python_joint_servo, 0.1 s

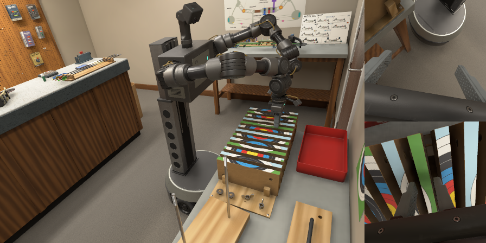R joints 105 11 -115 80 -71 19 -22, 590 -132 145, 0 0 -100, 1 -100 0, 30. L joints 112 23 -143 88 -38 53 -166, 500 216 125, -44 -30 -85, -57 82 0, 110. Torso joints 643. Base. Camera 761 -1162 785, -51 70 -50, 85 51 -14
right.servo_j([1.841, 0.198, -2.009, 1.392, -1.239, 0.332, -0.392])
right.gripper.move(0.030)
left.servo_j([1.955, 0.396, -2.500, 1.539, -0.668, 0.928, -2.902])
left.gripper.move(0.110)
torso.move(0.643)
base.move(0.000, 0.000, 0.000)

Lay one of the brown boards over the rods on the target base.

right.servo_j([1.818, 0.198, -2.012, 1.395, -1.225, 0.302, -0.378])
left.servo_j([1.954, 0.395, -2.501, 1.536, -0.668, 0.930, -2.903])
